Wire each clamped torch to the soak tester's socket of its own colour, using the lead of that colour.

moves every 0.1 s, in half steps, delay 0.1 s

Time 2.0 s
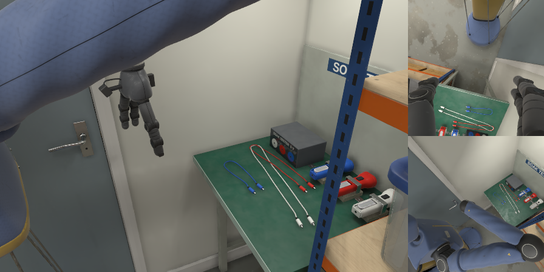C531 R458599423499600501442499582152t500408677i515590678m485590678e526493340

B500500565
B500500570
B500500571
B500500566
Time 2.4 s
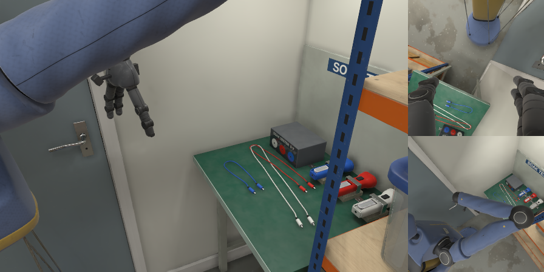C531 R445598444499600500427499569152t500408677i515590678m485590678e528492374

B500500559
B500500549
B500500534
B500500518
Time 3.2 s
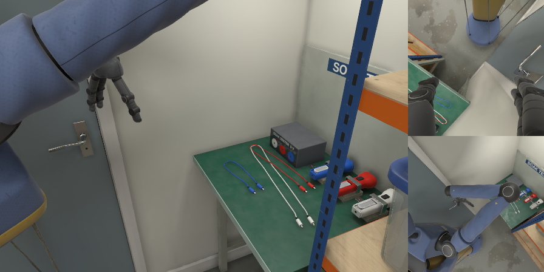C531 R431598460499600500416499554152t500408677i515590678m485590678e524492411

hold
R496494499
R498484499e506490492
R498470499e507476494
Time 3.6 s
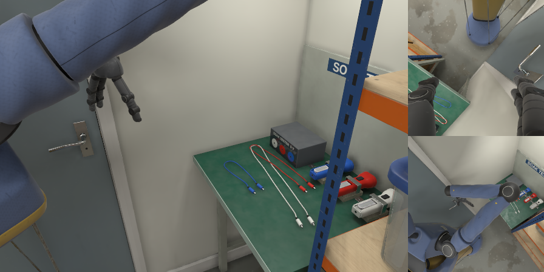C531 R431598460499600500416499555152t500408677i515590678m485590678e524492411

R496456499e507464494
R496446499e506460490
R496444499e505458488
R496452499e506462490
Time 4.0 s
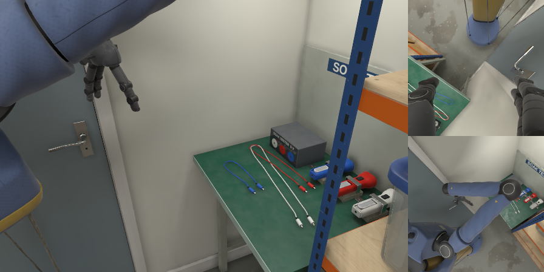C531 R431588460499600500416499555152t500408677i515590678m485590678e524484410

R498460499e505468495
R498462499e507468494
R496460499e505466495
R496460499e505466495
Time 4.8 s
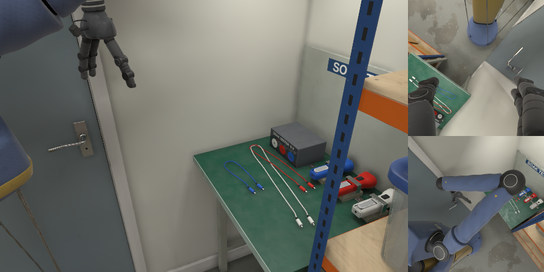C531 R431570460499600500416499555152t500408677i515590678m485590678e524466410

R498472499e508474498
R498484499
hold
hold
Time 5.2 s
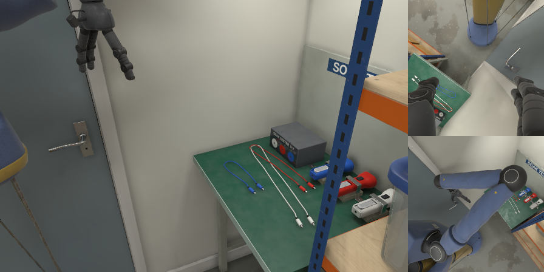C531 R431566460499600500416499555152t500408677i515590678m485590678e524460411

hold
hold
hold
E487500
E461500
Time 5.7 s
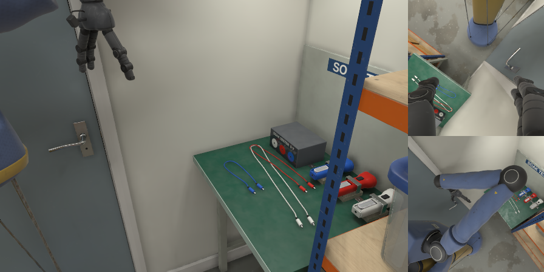C531 R431566460499600500416499555152t500408677i515590678m485590678e524460411

E426499
E395499
E373499
E366499
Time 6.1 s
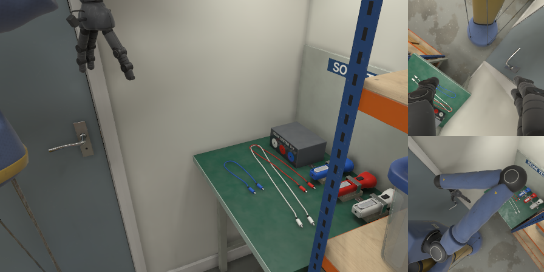C531 R431566460499600500416499555152t500408677i515590678m485590678e524460411

E375499
E398499
E432500
R496498500
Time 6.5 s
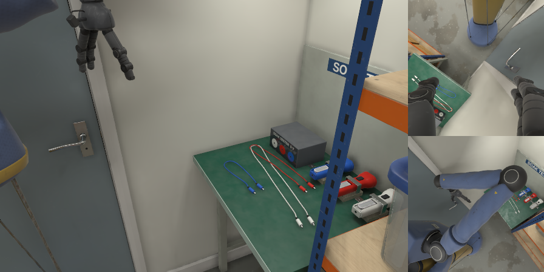C531 R431566460499600500416499555152t500408677i515590678m485590678e524460411

hold
hold
hold
hold
hold
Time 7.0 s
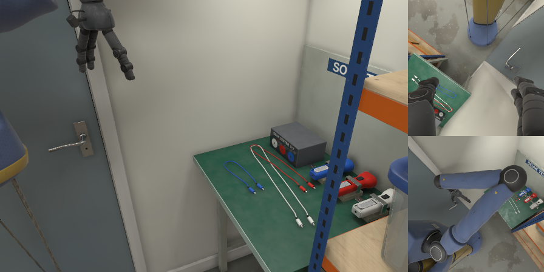C531 R431566460499600500416499555152t500408677i515590678m485590678e524460411

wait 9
R500516504499496502500t500501500i500499500m500499500e506504490
R507538509498492504500t500510500i500490500m500490500e515520491
R514564512498488506500t500512500i500488500m500488500e529556492
R523588513499486508500t500511499i500489499m500489499e536582491
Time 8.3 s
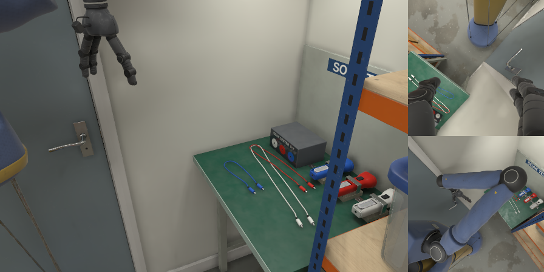C531 R432572461498600499414498551147t500414677i515584679m485584679e525461411

R530610512501484509500t500508499i500490499m500490499e540600486
R532620511502482505500t500507500i500489500m500489500e537600489
R531628508506482500500t500506500i500488500m500488500e528600494
R527630507510482496500t500506500i500488500m500488500e523596496
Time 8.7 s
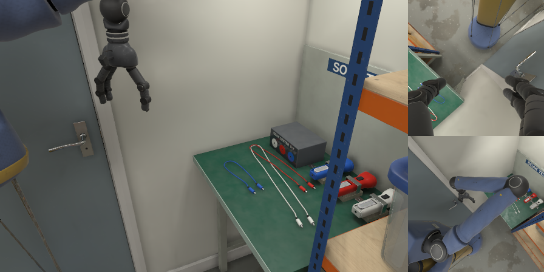C531 R439597464492600498409494540122t500426677i515570678m485570678e532480410

R525628508514482493500t500507500i500488500m500488500e515594500
R521632511515484491500t500508500i500495500m500495500e515598500
R519628516520486489500t500508500i500495500m500495500e512602498
R514630519522486487500t500509500i500496500m500496500e507604499
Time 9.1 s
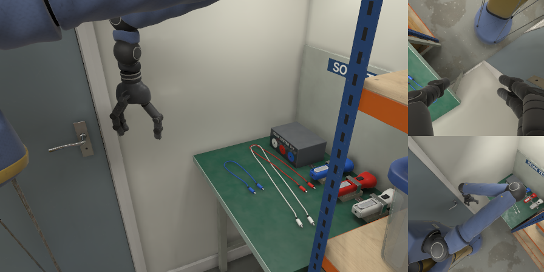C531 R446625467497600506404496528102t500434677i515558678m485558678e535500412

R507630520524488488500t500502500i500499500m500499500e507604494
R501634518524492488500t500506500i500492500m500492500e502616490
R500630515524498488500t500501500i500499500m500499500e499620482
R499634508525502486500t500504500e496622479
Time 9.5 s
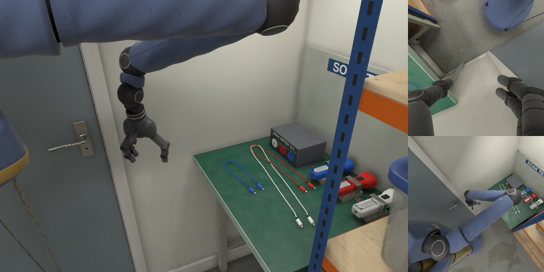C531 R448654472504598521402500520090t500441677i515553678m485553678e534522414

R502636501524508484500t500507500i500496500m500496500e485622483
R503636493523514479500t500503500i500501500m500501500e479626487
R502626486528522475500e465630495
R499612480531530472500t500498500e455636499
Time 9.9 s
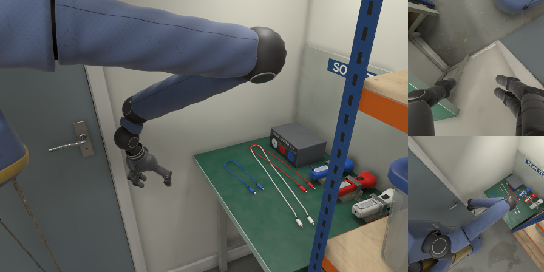C531 R450683472519592535405509528084t500446677i515552678m485552678e530548413

R493570480531530478500e457620483
R486528481528528483500e469608459
R483504482527526487500e472596446
R480488481523524490500e482586432
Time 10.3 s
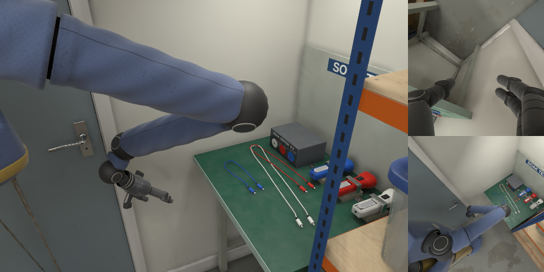C531 R450696468541579545415515550088t500444677i515554678m485554678e522576408

R481464484520522493500e492562419
R484444485517520496500e500536431
R482438486516520498500e502516458
R485428490515520500500e505506467
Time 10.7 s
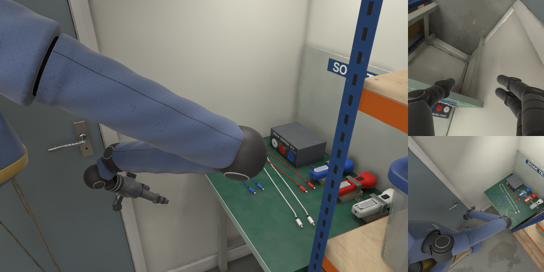C531 R448689464551572547425512565088t500444677i515554678m485554678e518593386

R498398495514524502500e505512439
R512372503516526504500e505516418
R527362509515526506500e505510418
R539362516516526509500e506500431
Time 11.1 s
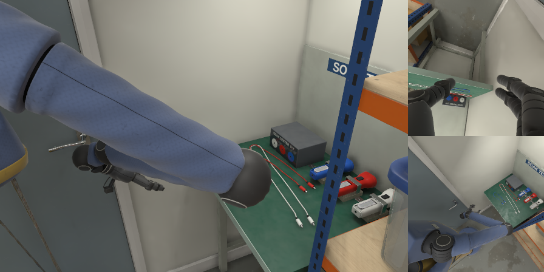C531 R450667463558570543438504578088t500444677i515554678m485554678e518599370

R550370525518526509500e509492445
R564376533520528510500e512488455
R580390537521530511500e513484462
R588404538521530511500e514482467
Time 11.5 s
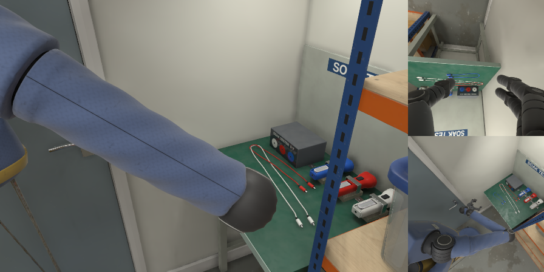C531 R462642467559571538455490589088t500444677i515554678m485554678e518600357

R584424532519526508500
R575442524517522505500
R556460516514516502500
R538472513509510499500
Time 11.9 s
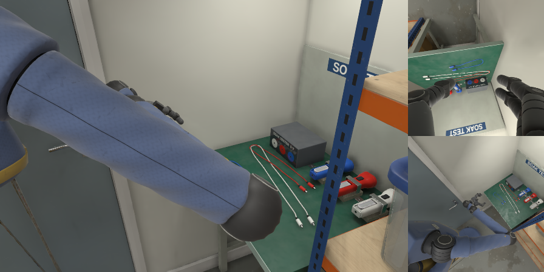C531 R480628473561571535474477594088t500444677i515554678m485554678e518599350

R515484506505506498500
R503490503
hold
hold
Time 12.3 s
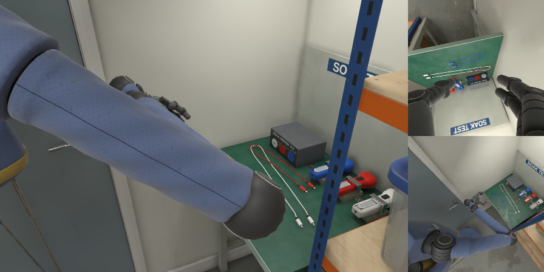C531 R484626474562570535477474594088t500444677i515554678m485554678e520598350

R496498498
hold
R494496500
R491496501
hold
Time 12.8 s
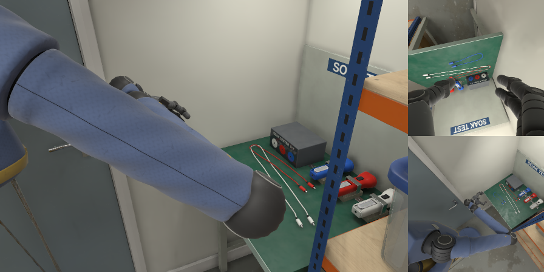C531 R483625474563570535477474594088t500444677i515554678m485554678e520597350

hold
hold
R514490502502504501500
R536480506505508504500
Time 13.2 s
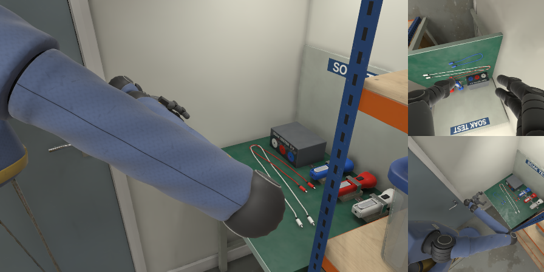C531 R483625474563570535477474594088t500444677i515554678m485554678e520598351

R563472510509514504500
R585464513512520503500
R607454513516526504500
R618446511517528507500e497504481
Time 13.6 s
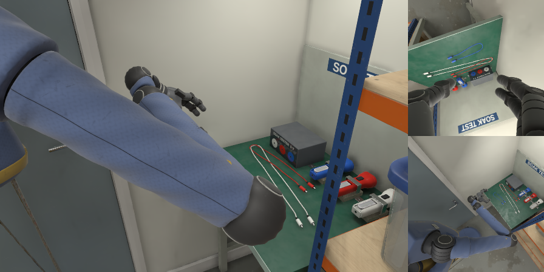C531 R499619477564570532490467594088t500444677i515554678m485554678e519598347

R623442511517528507500e491510490
R623440511517528507500
R625440510518530509500
R626448508518530514500
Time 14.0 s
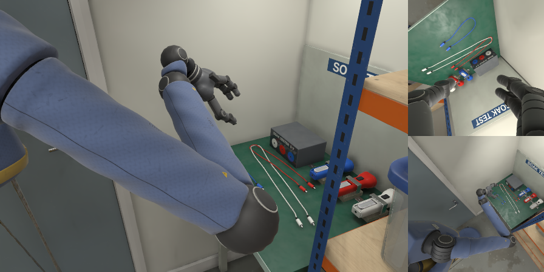C531 R526608479564572527512456589088t500444677i515554678m485554678e516602346

R632470504516532519500
R630502499513532522500
R627534491507532525500
R618560481504532528500e458536561
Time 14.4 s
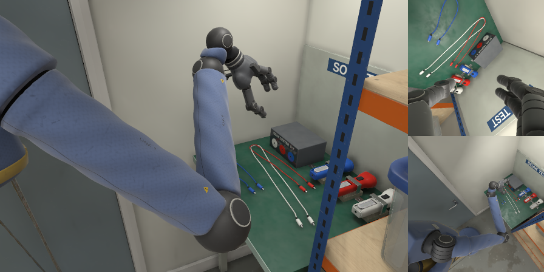C531 R555605479556580521539451578088t500444677i515554678m485554678e506614356

R599582473499532528500e465528555
R586596468497530529500e464526552
R570608466496528531500e462524551
R553614465496526531500e464520550
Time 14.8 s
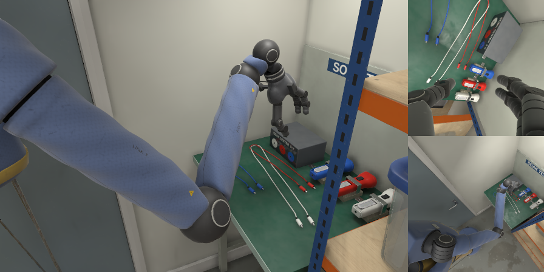C531 R576625473539591510565464567088t500444677i515554678m485554678e497621369

R537622463494524530500
R522626461494522530500
R509630461494520532500
R497626464494520530500
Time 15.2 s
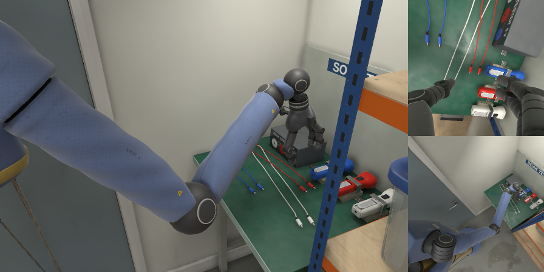C531 R584652464517599502582485555088t500444677i515554678m485554678e489625378

R486610471494516526500
R479592477495512524500
R479566483495510517500
R482542491498506510500
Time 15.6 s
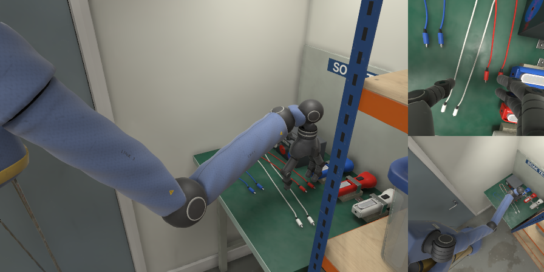C531 R581675458497600498589504545088t500444677i515554678m485554678e484627386

R490518494498502504500
hold
R498496499
hold
hold
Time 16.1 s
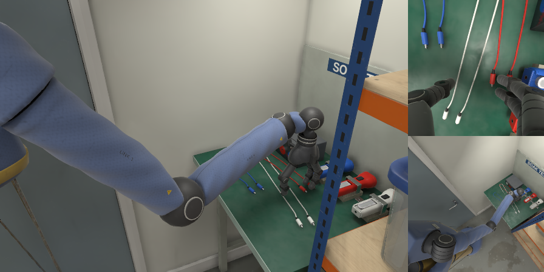C531 R579680457493600497590507544088t500444677i515554678m485554678e482628387

hold
R497494501
R499492502
hold
hold
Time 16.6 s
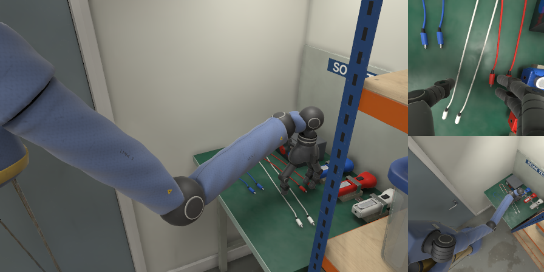C531 R579679458494600497590507544088t500444677i515554678m485554678e482628387

hold
R497496501
R496494505
R494494509501498498500
R494496509
R494502504500498500500
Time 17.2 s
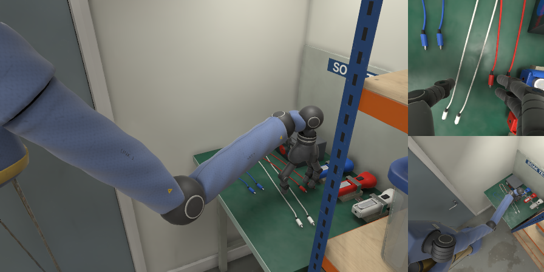C531 R579679459494600497589507544088t500444677i515554678m485554678e482628388

R497504501
R498506499
R498506499
R496506498
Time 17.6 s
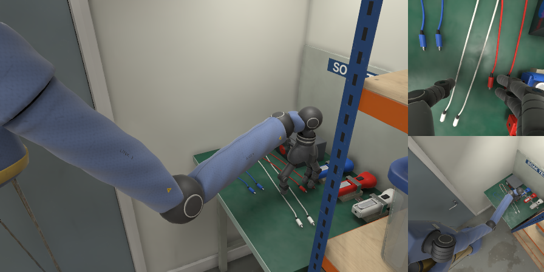C531 R579680459494600497589507545088t500444677i515554678m485554678e482628389

R496506498
R496506498
R498506499
R498504499
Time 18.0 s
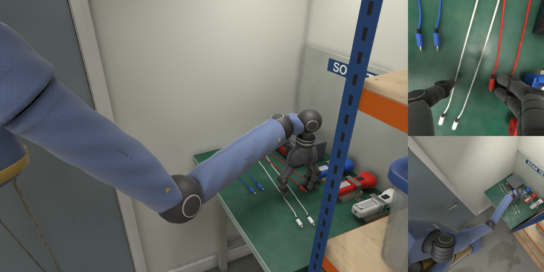C531 R579683459494600497589507545088t500444677i515554678m485554678e481628390

R498504499
R496496498
hold
R498496499
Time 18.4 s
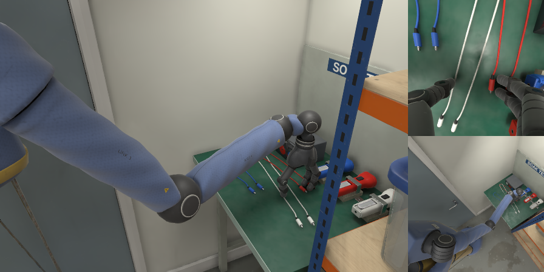C531 R579683459494600497589507545088t500444677i515554678m485554678e480628390

hold
hold
hold
R489496495
R476494490i500501500
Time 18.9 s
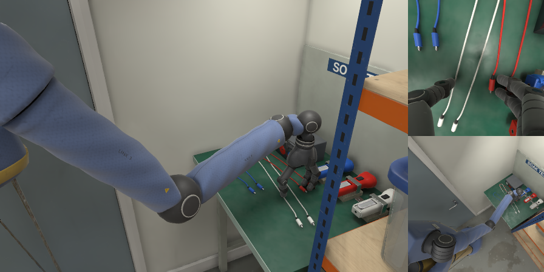C531 R579683459494600497589507545088t500444677i515554678m485554678e480628390

R464494483
R459494479
R463498481
R471496486
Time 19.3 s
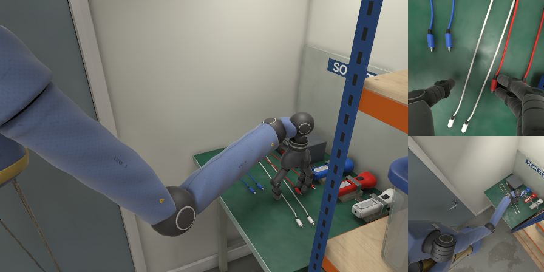C531 R571683456494600497589506545088t500444677i515555678m485555678e477632383

R487482495
R498472499t500504500m500496500
R502476501t500512494m500488494
Rt500512493m500488493
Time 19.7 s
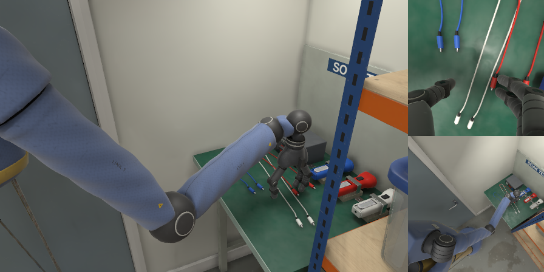C531 R570680455494600497589507545086t500446677i515555678m485553678e477633380

Rt500511490m500487487
Rt500512487m500487487
Rt500511489m500489490
Rm500490495
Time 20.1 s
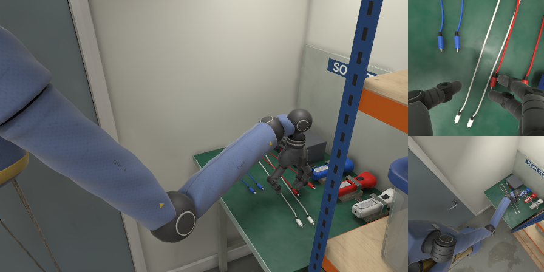C531 R570679455494600497589507545059t500463663i515555678m485534663e477633380

Rm500492498
Rt500501499
Rt500501500m500495500
Rt500502500m500495500
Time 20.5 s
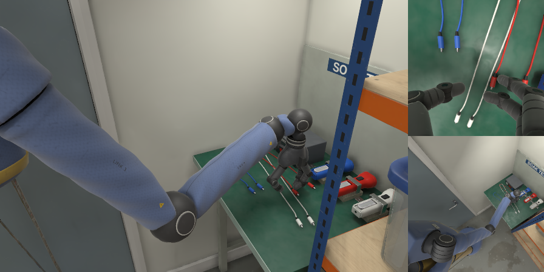C531 R570679455494600497589507545049t500468658i515555678m485525660e477633380

Rt500503500
Rt500503500
Rt500503500
hold
hold
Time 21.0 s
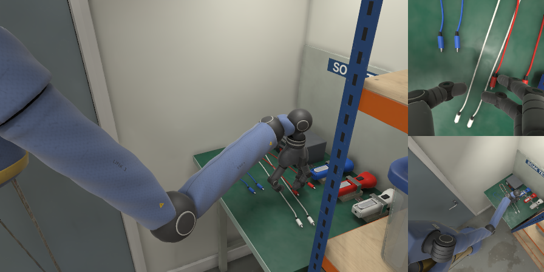C531 R570679455494600497589507545043t500473658i515555678m485521660e477633380

hold
Rt500492503i500499500
Rt500495503i500493500m500496499
Rt500492501i500496500m500500501
Rt500506498i500490495m500501500
Ri500488489
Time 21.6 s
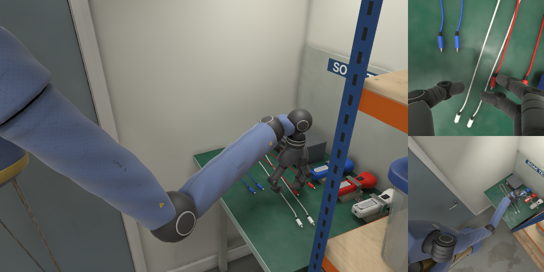C531 R570679455494600497589507545046t500467661i515551678m485519660e477633380

Ri500487485m500501500
Rt500502499i500488487
Ri500489492
Rt500503500i500490497
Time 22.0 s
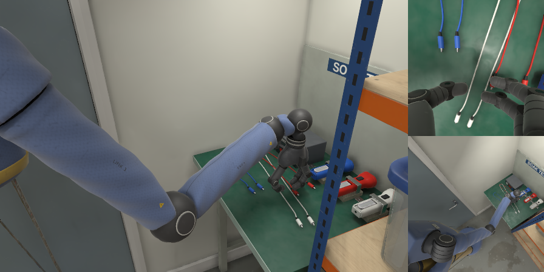C531 R570679455494600497589507545033t500473658i515537665m485521660e477633380

Rt500505501i500489499
Rt500506498i500497498m500495498
Rt500512494i500492496m500489495
Rt500498500i500499500m500499500
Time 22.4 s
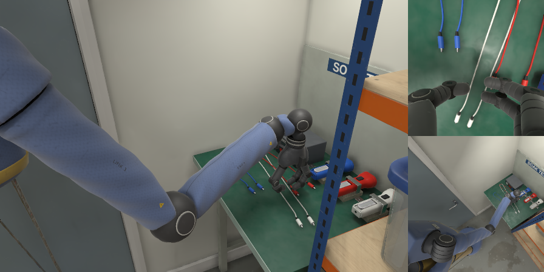C531 R570679455494600497589507545022t500478658i515524660m485520660e477633380

Rt500502499i500493499m500498499
Rt500495504i500499503m500507503
R497496501t500498502i500500502m500505502
R504498510502500496500
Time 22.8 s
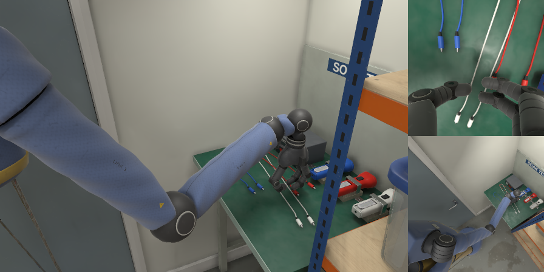C531 R570679455494600497589507545015t500480657i515519659m485516658e477633380

R513502522504500495500i500501500
R518506529505500493500
R520512532503500493500
R514514523502500494500
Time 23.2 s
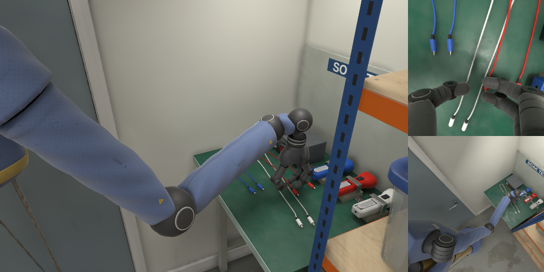C531 R573681459496600499589504545020t500478658i515521660m485520660e476632385

R508510516502500494500
R503504508
hold
hold
